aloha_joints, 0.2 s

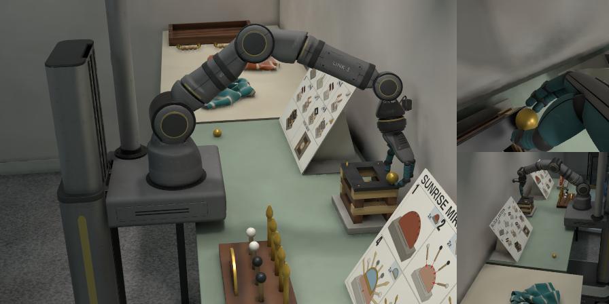R joints -6 44 -24 72 3 57 55, 576 -107 141, -13 32 -94, 36 -87 -34, 35, tips 12 15 104, 18 63 105, 4 64 105. Torso joints 556. Base. Camera 100 -1430 836, 6 91 -42, 100 -8 -3
[-0.105, 0.770, -0.424, 1.257, 0.053, 0.995, 0.967, 0.44, 0.012, 0.015, 0.104, 0.018, 0.063, 0.105, 0.004, 0.064, 0.105, 0.556, 0.000, 0.000, 0.000]

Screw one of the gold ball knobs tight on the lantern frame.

[-0.062, 0.742, -0.365, 1.285, 0.045, 0.937, 0.766, 0.43, 0.012, 0.015, 0.104, 0.017, 0.063, 0.105, 0.004, 0.064, 0.105, 0.556, 0.000, 0.000, 0.000]
